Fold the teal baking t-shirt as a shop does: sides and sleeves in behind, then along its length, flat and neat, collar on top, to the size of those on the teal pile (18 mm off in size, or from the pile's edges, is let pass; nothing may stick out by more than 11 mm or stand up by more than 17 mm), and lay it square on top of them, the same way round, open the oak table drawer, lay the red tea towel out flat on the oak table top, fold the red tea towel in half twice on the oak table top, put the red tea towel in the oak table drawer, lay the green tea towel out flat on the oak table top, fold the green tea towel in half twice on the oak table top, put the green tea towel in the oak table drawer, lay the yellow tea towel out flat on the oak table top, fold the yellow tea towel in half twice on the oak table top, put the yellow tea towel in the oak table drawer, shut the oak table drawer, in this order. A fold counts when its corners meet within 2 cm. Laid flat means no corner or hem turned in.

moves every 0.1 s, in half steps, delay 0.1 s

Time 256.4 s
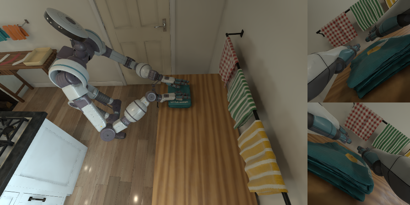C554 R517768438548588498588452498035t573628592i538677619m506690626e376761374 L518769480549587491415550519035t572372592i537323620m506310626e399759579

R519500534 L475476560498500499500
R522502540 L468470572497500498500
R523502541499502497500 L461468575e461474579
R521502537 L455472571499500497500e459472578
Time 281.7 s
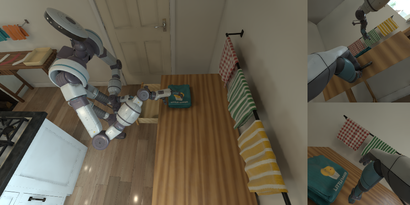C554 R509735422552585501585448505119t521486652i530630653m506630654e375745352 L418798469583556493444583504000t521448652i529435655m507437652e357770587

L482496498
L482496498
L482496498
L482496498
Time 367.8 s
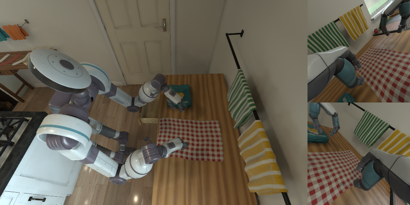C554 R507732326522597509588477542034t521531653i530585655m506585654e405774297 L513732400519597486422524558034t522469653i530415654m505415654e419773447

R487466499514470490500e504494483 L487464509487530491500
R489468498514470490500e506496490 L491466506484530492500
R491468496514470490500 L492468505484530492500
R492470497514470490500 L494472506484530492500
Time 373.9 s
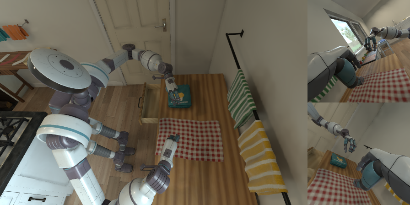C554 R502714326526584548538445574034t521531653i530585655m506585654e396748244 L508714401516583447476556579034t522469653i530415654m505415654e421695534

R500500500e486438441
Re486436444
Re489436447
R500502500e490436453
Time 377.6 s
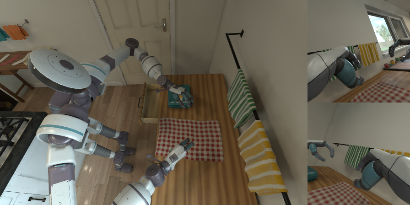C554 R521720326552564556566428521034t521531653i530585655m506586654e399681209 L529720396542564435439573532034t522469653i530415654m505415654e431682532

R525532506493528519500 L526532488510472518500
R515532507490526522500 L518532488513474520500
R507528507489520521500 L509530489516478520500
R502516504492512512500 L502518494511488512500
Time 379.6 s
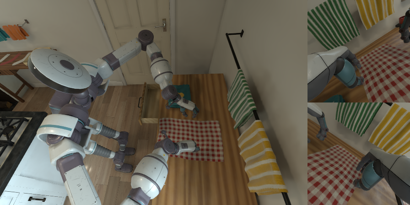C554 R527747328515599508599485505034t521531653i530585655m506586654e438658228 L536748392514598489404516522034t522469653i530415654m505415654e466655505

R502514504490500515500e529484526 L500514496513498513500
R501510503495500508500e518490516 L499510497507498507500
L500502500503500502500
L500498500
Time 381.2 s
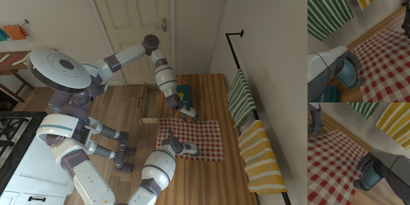C554 R528764328502600500600498496039t521529653i530588655m506588654e449662237 L535766392502600499401502513039t521472653i530412654m505412654e474660494

R503526499t500498500 L499528502500496500500
R503518499500504500500t500499500e507506507 L500518500500496500500e505508492
R501510498 L500510500
L500504500
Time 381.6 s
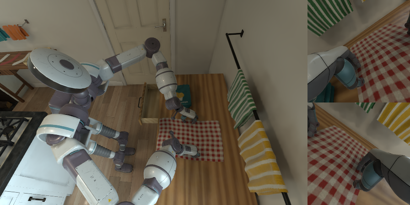C554 R529770328502600500600498491041t521527653i530589655m506589655e450666239 L535772392502600500400502509042t521473653i530411654m505411655e475664493

hold
hold
hold
R500502500 L500502500
R500504500 L500504500
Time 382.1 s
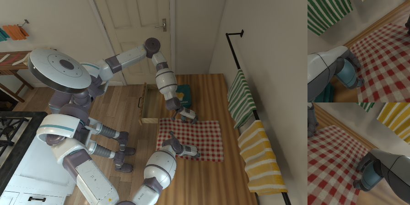C554 R529771328502600500600498491041t521527653i530589655m506589655e451666239 L535772392502600500400502509042t521473653i530411654m505411655e475664492

R500506500 L500506500
R500506500m500501500 L500508500
R500508500 L500508500
Rt500501500i500499500m500500501 L500508500m500501500
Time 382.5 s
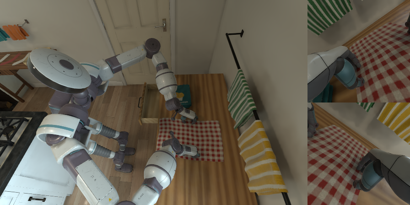C554 R529771328502600500600498491041t521527653i530589655m506589654e451666239 L535774392502600500400502509042t521473653i530411654m505411655e476665492

R500506500t501502500i500498500m500499500 Li500499500
Rt501508499i500494499m500498500 Lt501495500i500503500m501502500
Rt501515497i500491498m500495499 Lt501489499i500507499m501504499
R502508501t501516497i500491498m500495499 Lt502482497i500511498m500506498
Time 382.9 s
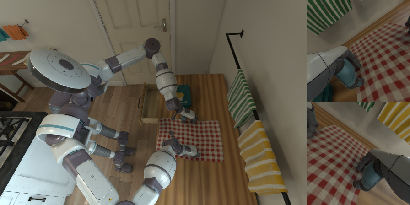C554 R529771328502600500600498491036t521530653i530585654m506588654e451666239 L535774392502600500400502509039t521472653i530412654m506413654e476665492

Rt501512498i500493499m500495499 Lt502482496i500510498m500506498
Rt501509498i500494499m500495499 Lt501487497i500508499m500505499
Rt500503500i500497500 Lt499512503i500494502m500498502
R497506501t499498501i500500501m500498501 L500504500t498516504i500491502m500495502
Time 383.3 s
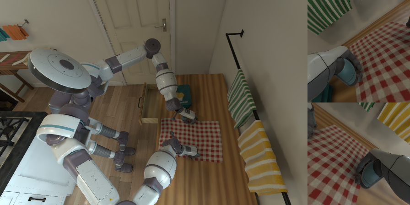C554 R529772328502600500600498491012t523546650i530576652m506582653e451667239 L535774392502600500400502509012t523454649i530423652m506419653e476666492

Rt499495502i500502501 Li500489502m500494502
Rt499494502i500502501 Lt499513503i500495501m500498501
R500508500m500499501 L499510502t500511502i500500501
Lt500507502i500501500m500501500
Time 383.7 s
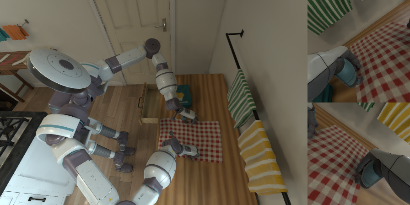C554 R529771328502600500600498491015t522543651i530577654m506580653e451667239 L536774392502600500400502509032t521466653i530413655m506414655e476665492

Rt499495502i500501501m500500501 L497510501t500502501i500504500m500503500
Rt499493502i500503501m500502501 L497508501t500497500i500504499m500503499
Rt499492502i500505501m500503501 Lt501491498i500507498m500504498
R498508499t499491501 Lt500503501i500501500m500501500
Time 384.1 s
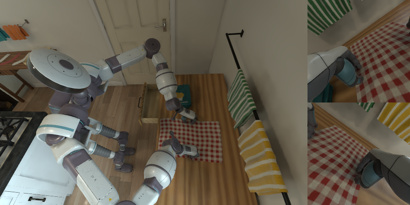C554 R529771328502600500600498491018t522541652i530579654m506580654e451667239 L535774392502600500400502509025t521463652i530418654m506418654e476665492

Rt500490501i500505500m500503501
Rt500490501 Lt500508502m500499501
Rt500492501i500503500m500503501 Lt500508501
Rt500495501m500501500 Lt500505501i500501500m500501500
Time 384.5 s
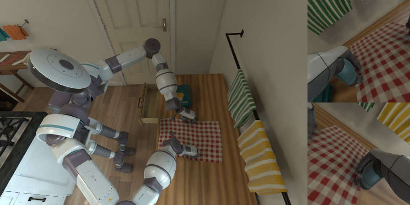C554 R529771328502600500600498491027t522535653i530583654m506582654e451667239 L535774392502600500400502509026t521463653i530417655m506417655e476665492

Rt500499500 Lt500501500i500502499
R498506499t500507499i500495499m500498500 Lt501495499i500505499m500503499
Rt501514497i500491498m500495499 Lt501490498i500507498m500504499
R500508500t501517496i500489497m500494498 Lt501488497i500507498m500504498
Rt501513497i500492498m500495499 Lt501489498i500506499m500503499
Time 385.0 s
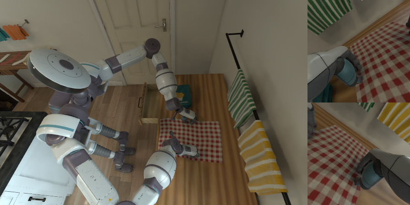C554 R529771328502600500600498491019t522540652i530579654m506580654e451667239 L535774392502600500400502509019t522460652i530422654m506420654e476665492

Rt501508498i500495499m500496500 Lt501489497i500507498m500504499
Ri500497499 L500504500
R499506502m500498500 Lt500495499m500503500
Rt500500501i500499500m500499500 L500506500t500500501i500499501
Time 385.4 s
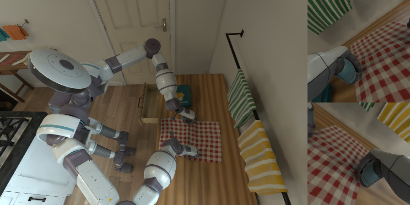C554 R529772328502600500600498491002t523551649i530572652m506574652e451667239 L535774392502600500400502509002t523449649i530431651m506423653e476666492

R500508500t499497501i500501501m500500501 Lt499504502i500497502m500502500
Rt499494502i500502501m500501501 L499508502t499505501i500496502
R498508499 Lt499505502m500501501
Rt500499501i500500501m500500501 Lt499505502i500498501
Rt500502500i500498500m500499501 Lt499508503i500495502m500499501
Rt501507498i500494499m500497500 Lt499506502i500499501m500502500
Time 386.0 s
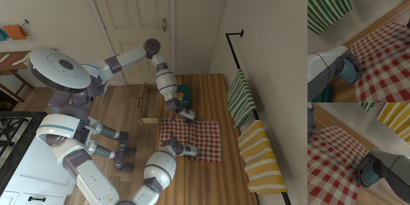C554 R529772328502600500600498491004t522549651i530573653m506574653e451667239 L535774392503600500400503509005t522451651i530427653m506424654e476666492

Rt501510497i500493498m500496499 L499508502t500502501m500501500
Lt500495499i500505499m500503499
R500508500t501510497i499494498m500496499 Lt501488496i500509497m500505498
Ri499493498 Lt501487496i500509497m500506498
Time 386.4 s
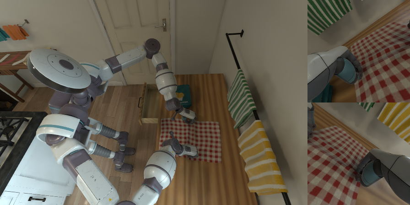C554 R529772328502600500600498491000t523550650i530571653m506571652e451667239 L535774392503600500400503509003t522451651i530429654m506425654e475666492

Lt501489496
Rt501510497i500493498
Ri500493498 Lt501491497i499505498m500504499
Rm500496500 L502506501
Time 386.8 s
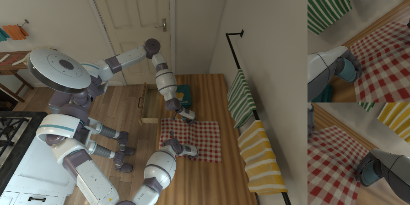C554 R529771328502600500600498491000t522550651i529570653m506571653e451667239 L535774392503600500400503509000t522446650i530432652m506430652e475666492

R500508500t501511496m500496499
Ri500492497 L502508501t501491497i500506498
Rm500496499
hold
Li500507498m500502500
Rt501512496
hold
Lt502491497
R498504499 L502504501
R498498499 L502498501t502490497
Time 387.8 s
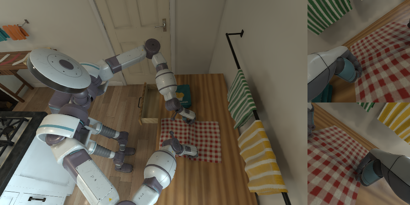C554 R529771328502600500600498491000t522550651i530570653m505570653e451667239 L535774392503600499400503509000t522445650i530432653m506432652e475666492

R501488498 L500488500i499508497
R501476498i500491497m501495498 L500476500
R500470500 L500470500t502490496m500502500
R500470500 L497470501502498501500
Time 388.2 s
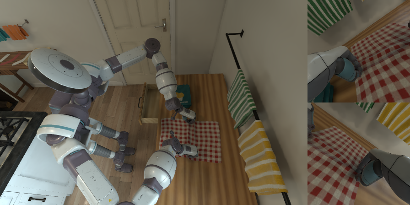C554 R529769328502600500600498491000t522550651i530570653m505570654e450666238 L535772392502600500400502509000t521444651i530432653m506433652e475665493

R500476500e498482499 L497476501t500506502i500498501m500498502e501482498
Lt500503503i500501502m500501502e501486498
hold
R500502500 Li500504500m500504500
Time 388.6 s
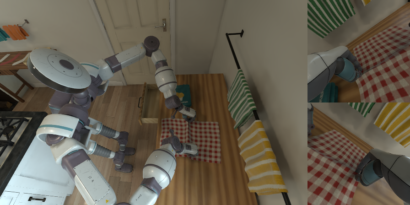C554 R529764328502600500600498491000t522550651i530570653m506570654e449663238 L535766392502600500400502508000t521448652i530430654m506432654e475661494

Lt501496500i500507499m500505500
Lt501498499i500505499m501500500
Lm500500499
Lt500500499i500502499m500499500
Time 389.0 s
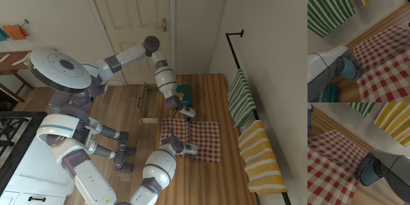C554 R529764328502600500600498491000t522550651i530570653m506570654e449663238 L535767392502600500400502508000t521449654i530434655m506436655e475661493

Lt501498499i500503499m500501500
Lt501497499m500501500
Lt501496499i500503499
hold
hold
hold
hold
hold
hold
hold
hold
hold
hold
hold
hold
hold
hold
Lt500498499i500502499
hold
Lt500497499
Lt501496499i500503499
hold
hold
hold
hold
hold
hold
hold
hold
hold
hold
hold
hold
Lt500497499
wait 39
R500508500
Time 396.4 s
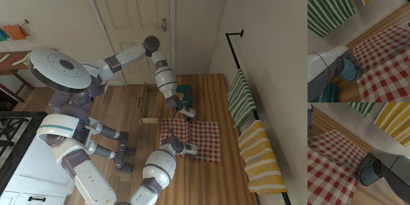C554 R529764328502600500600498491000t522550651i530570653m506570654e449663238 L535767392502600500400502508000t521449653i530434655m506436654e475661493

R500518500 L503502499t501498499i500502499
R500520500 L504502498t500503500i500497500m500496500
R500518500 L504502498i500498500m500497500
R500514500 L502502497t500506500i500495500m500494500
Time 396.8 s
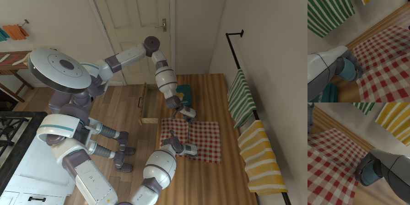C554 R529767328502600500600498491000t522550651i530570653m506570654e450665238 L535767392502600500400502508000t521450653i531433655m506434654e475662493

R500510500i499492497 L501502498498502499500t500503500i500498500m500497500
Rt500510497i499493498m500496499 L503502499t501504500i499496500m500495500
Rt500509497i500494498 L502502501500500500500t501506500i499494500m500493500
Rt500508497m500497499 Lt501509500i500491500m500490500
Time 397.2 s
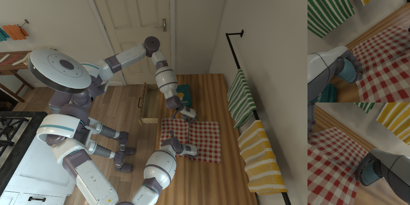C554 R529769328502600500600498491000t522550652i529570653m506570654e450666238 L536768392502600500400502509005t521455653i530429655m506429654e475662493

Rt500507498i500495499 Lt500508500i500492500
Rt500505499i500496499
Rt500504499i500497499m500498499
Rt500503499i500498499 Li500499500
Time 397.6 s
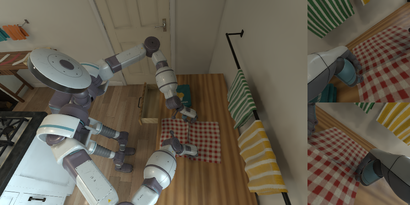C554 R529769328502600500600498491000t522550652i530570654m506570654e450666238 L536768392502600500400502509023t521463653i530420655m506420654e475662493

Rt500502500m500498500 Lt500502500i500498500m500498500
Rt499499500i500499500m500499500 Lt500503500i500498500
Rt499496501i500502501m500502500 L501502498i500498500m500498500
Rt499493501i500504501m500504500
hold
Rm500503500
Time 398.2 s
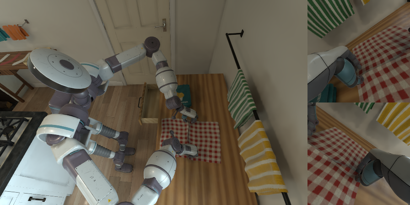C554 R529769328502600500600498491007t521545653i530573655m506572654e450666238 L536768391502600500400502509028t521466653i530418655m506418654e475662493

Lt500502500i500498500m500498500
Rt500496500i500503500m500504500
hold
hold
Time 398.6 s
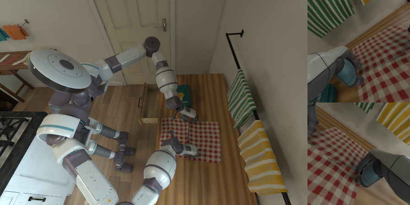C554 R529769328502600500600498491014t521541653i530575655m506576654e450666238 L536768391502600500400502509031t521468653i530416655m506416654e475662493

Lt500502500i500498500m500498500
Rt500497500i500503500m500503500 L503502499
Lm500498500
hold
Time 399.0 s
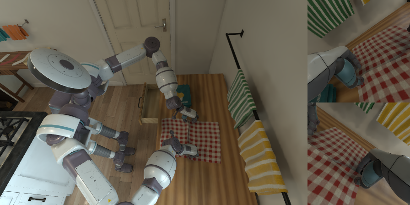C554 R529769328502600500600498491022t521537653i530579655m506579654e450666238 L536768391502600500400502509035t521470653i530414655m506414654e475663493

Lt500502500i500498500m500498500
Rt501497500i500503500m500503500 Lt500503500m500498500
Li500498500
L500502500
Rt500499500i500501500
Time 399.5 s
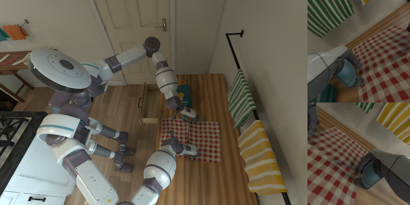C554 R529769328502600500600498491028t521534653i530582655m506582654e450666238 L536768391502600500400502509040t521472653i530412655m506412654e475663493

hold
Rt500499500i500501500m500501500 Lt501502500i500498500m500498500
Rt500497500i500503500m500503500
R499498502 L501500498
Lm500499500
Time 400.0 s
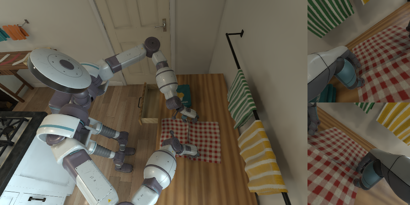C554 R529769328502600500600498491032t521532653i530584655m506585654e450666238 L536768391502600500400502509043t522474653i530410655m506410654e475663492

R502500501 Lt500502500i500498500m500498500
Rt500497500i500503500m500503500 Lm500498500
R500500500t500497500 L502502501m500498500
hold
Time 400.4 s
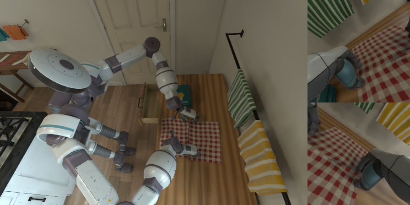C554 R529769328502600500600498491037t521530653i530587655m506587654e450666238 L536768391502600500400502509047t521475653i530408655m506408654e476663492

Ri500501500 L500500500
hold
Rt500499500i500501500m500501500 Lt500502500i500498500m500498500
R500498500t500496500i500503500m500503500 Lt500503500
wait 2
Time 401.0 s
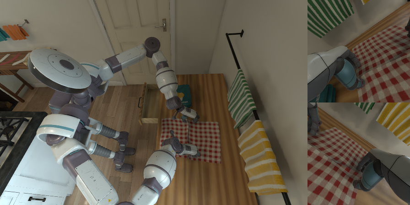C554 R529768328502600500600498491044t521526653i530590655m506590654e450666238 L537769391502600500400502509051t521477653i530407655m506406654e476663492

Rt500499500 Lt500502500i500498500m500499500
Rt500497500i500503500m500503500 L500502500m500498500
R500498500t500499500i500501500m500501500
Rt500496500i500504500m500504500 Lt500503501i500497500m500497500
R500496500t500499500i500501500m500501500 L501500498t500502501i500498500m500499500
